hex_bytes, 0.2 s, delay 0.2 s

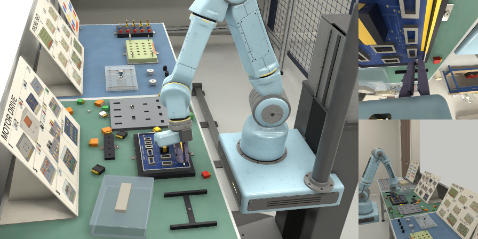R 43 807 1047, 15 94 -30, 91 -2 41, 7. Base. Camera 852, 2 54 84, 100 -4 0

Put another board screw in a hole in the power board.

80A7FE819800800800FFF800800800
